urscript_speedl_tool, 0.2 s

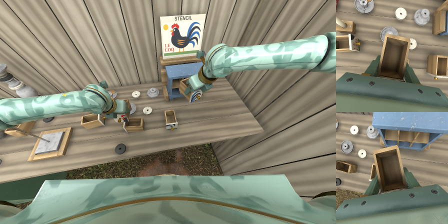R 115 378 385, -20 91 36, 86 -1 51, 57. L -230 451 314, -2 91 42, 100 1 3, 57. Base. Camera 1454, 0 83 56, 100 0 0

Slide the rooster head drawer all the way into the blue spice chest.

speedl(in_tool([0.000, 0.000, 0.000, 0.00, 0.00, 0.00]), a=5) # right
rq_move(140) # right
speedl(in_tool([0.000, 0.000, 0.000, 0.00, 0.00, 0.00]), a=5) # left
rq_move(140) # left
set_base([0.049, 0.093, -0.57])
